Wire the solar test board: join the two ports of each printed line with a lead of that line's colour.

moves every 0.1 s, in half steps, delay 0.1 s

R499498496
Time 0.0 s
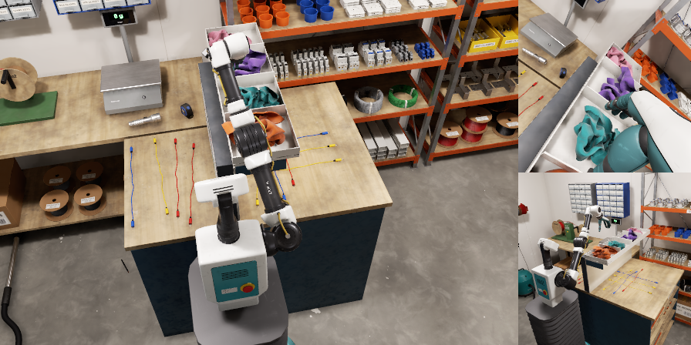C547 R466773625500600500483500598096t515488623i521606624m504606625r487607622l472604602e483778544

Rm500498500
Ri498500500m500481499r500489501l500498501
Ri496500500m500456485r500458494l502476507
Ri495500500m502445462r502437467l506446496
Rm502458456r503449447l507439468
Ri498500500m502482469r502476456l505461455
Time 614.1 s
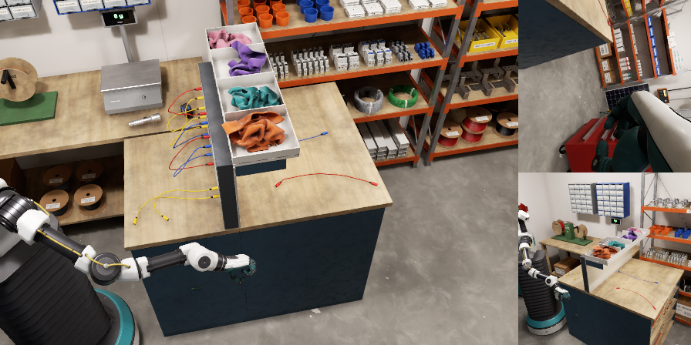C547 R478897486545583466575486565008t517530606i518563608m507543574r490540566l479539559e360849470

B475467521
B476468519
B476468519
B477470518
B478472518
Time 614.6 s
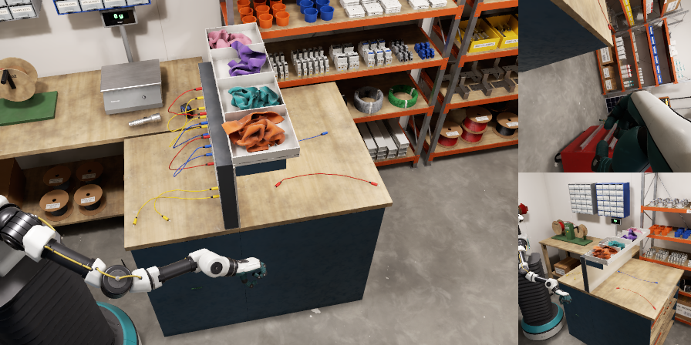C547 R488897483547583469570486570008t517530606i518563608m507543574r490540566l479539559e372849458

R492494503 B479473517
B481474516
B482476514
B483478514
B484480513
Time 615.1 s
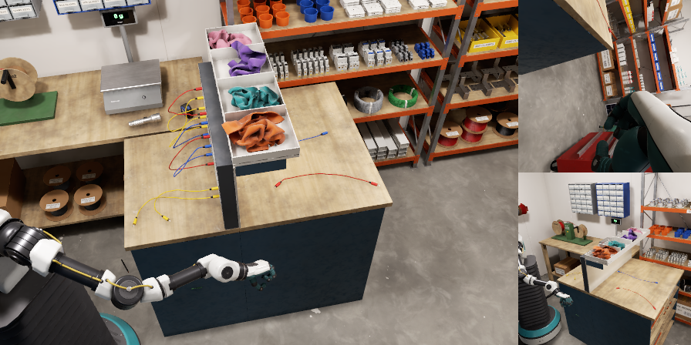C547 R496897481549583472566486574008t517530606i518563608m507543574r490540566l479539559e382849449

B485481512
B487483510
B489485509
B490487508
B491489507
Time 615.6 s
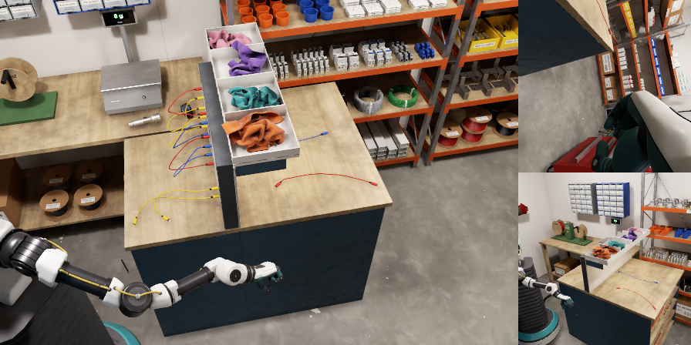C547 R501897479550583474563486577008t517530606i518563608m507543574r490540566l479539559e389849443

B493491505
B495494504
B497496503
B498498502
hold
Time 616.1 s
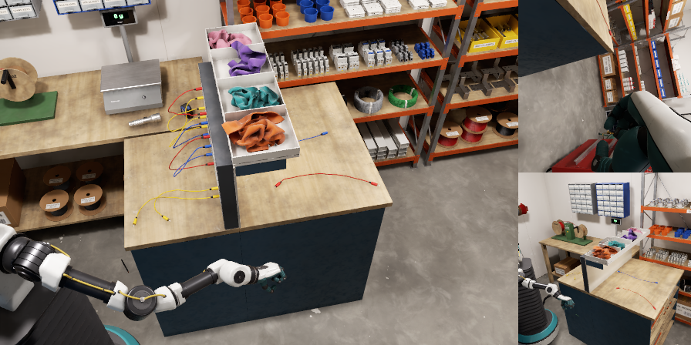C547 R504897479550583475561486578008t517530606i518563608m507543574r490540566l479539559e392849440

B500498501
B500497502
B499495503
B499493504
B499491505
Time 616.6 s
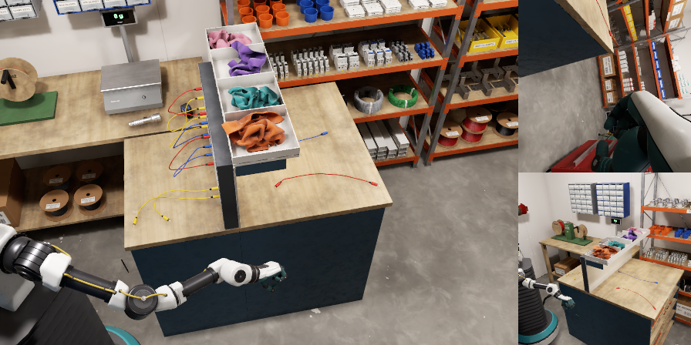C547 R505897480551583475561486578008t517530606i518563608m507543574r490540566l479539559e393849440

B498490506
B498489507
B498487508
B498485509
B497484510
